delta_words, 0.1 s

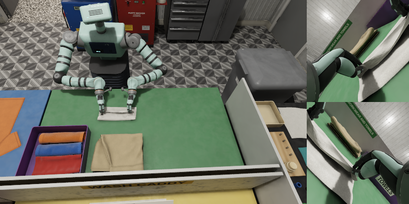R -303 1114 701, 3 89 -45, 14 -45 -88, 0, tips 14 34 103, 18 46 104, 3 47 104. L -112 1116 711, 2 89 -45, 5 44 89, 0, tips 13 -35 102, 18 -48 105, 3 -48 104. Base. Camera 1953, 4 81 58, 100 -5 0

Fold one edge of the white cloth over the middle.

R down 9 away 5 tipnear 2t500506498i500495498m500499500 L left 1 down 9 away 6 tipnear 3t500496499i500505499m500502499 B500500500
